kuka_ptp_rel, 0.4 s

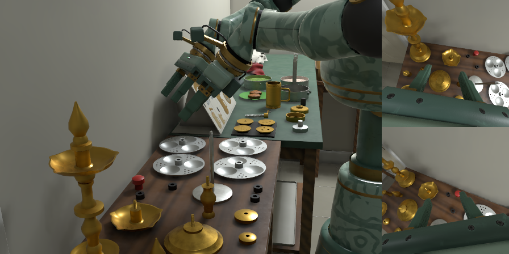R joints 55 21 -85 84 42 -47 -126, 529 3 279, 55 44 -71, 62 -79 0, 60. L joints 21 64 -52 129 39 -75 -97, 404 273 325, 64 -5 -77, -8 -100 0, 60. Torso joints 606. Base. Camera 186 1117 593, 24 -91 -33, -97 -24 -4

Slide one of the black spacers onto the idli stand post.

R: PTP_REL {A1 0.70, A2 0.23, A3 -0.88, A4 0.48, A5 -0.47, A6 0.13, A7 1.11}
L: PTP_REL {A1 0.40, A2 0.30, A3 -0.47, A4 0.23, A5 -0.35, A6 0.15, A7 0.42}
SET_torso({t1 -35.9})
